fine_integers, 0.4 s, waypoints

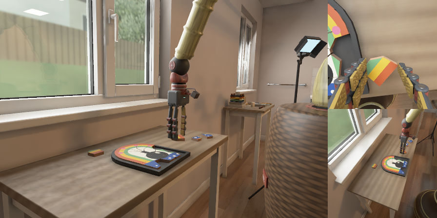R 501 -304 71, 0 -1 -100, -36 -93 1, 60. Camera 296 576 289, 29 -95 -13, -96 -30 2
50105,-30368,7136,30808,-5659,-53,5984

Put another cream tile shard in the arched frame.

55545,-25136,6451,31071,4563,5,5510
